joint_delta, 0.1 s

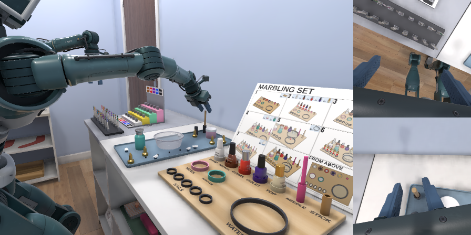R joints 96 19 -116 49 -91 37 34, 760 -187 124, 67 7 -74, 9 -100 -1, 36. L joints 123 53 -101 112 -66 98 -122, 393 223 263, 0 0 -100, 0 -100 0, 110. Torso joints 342. Base. Camera -37 -863 335, 65 72 -23, 74 -67 -1

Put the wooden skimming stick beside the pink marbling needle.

R487497497495492488506500 B500500500
